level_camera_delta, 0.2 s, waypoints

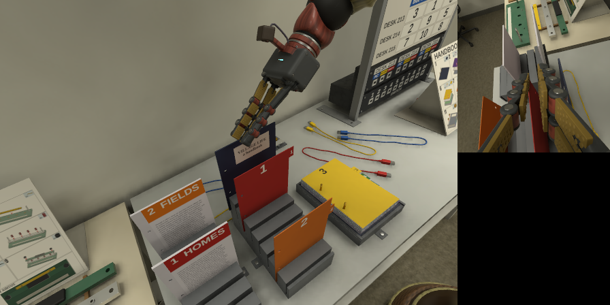R -6 282 374, -64 63 -45, -43 20 88, 12. Base. Camera 630, -10 65 75, 99 15 0

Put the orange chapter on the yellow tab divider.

R449496476509495512500 B500500500
